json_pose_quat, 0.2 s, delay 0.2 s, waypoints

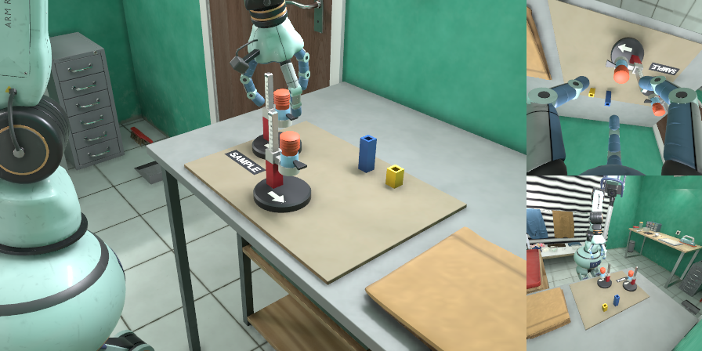R 356 -198 262, 23 -1 -97, 45 89 10, 81, tips 0 -49 146, 42 24 146, -42 24 147. Base. Camera -312 -800 639, 61 61 -52, 69 -72 -3
{"arm": {"position": [0.356, -0.198, 0.262], "rotation": [0.112, 0.235, 0.965, 0.023], "gripper": 0.081, "thumb": [0.000, -0.049, 0.146], "index": [0.042, 0.024, 0.146], "middle": [-0.042, 0.024, 0.147]}, "base": [0.000, 0.000, 0.000]}

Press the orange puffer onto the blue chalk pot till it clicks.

{"done": true}
